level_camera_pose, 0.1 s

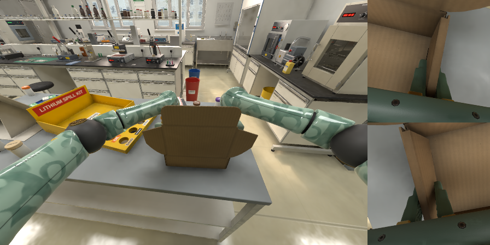R 162 409 341, -3 99 -14, -100 -2 5, 19. L -64 428 333, -2 86 -52, -100 2 7, 9. Base. Head 6 39. Camera 1304, 0 63 78, 100 0 0
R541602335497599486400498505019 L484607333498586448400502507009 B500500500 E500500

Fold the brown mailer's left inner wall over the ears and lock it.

R540603335499599486400499504011 L484607333497585447400500507007 E499500
